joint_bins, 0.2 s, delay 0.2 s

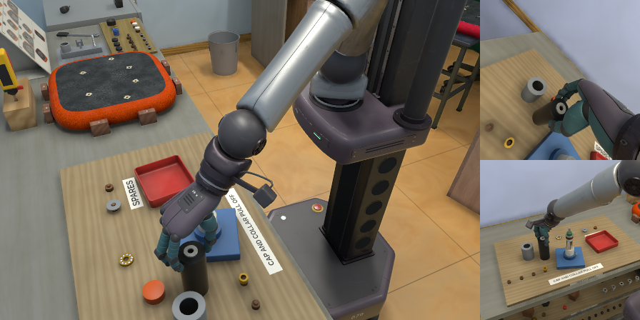R joints -62 37 -32 95 9 16 19, 539 335 901, 3 0 -100, 97 26 3, 44, tips 16 15 124, 24 74 125, 6 75 126, -10 43 56, -22 42 51. Torso joints 618. Camera 596 759 1478, -25 -72 -65, -94 34 0

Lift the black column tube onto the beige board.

128 128 128 128 128 128 128 169 127 127 128 128 131 128 128 131 128 128 127 131 128 127 130 128
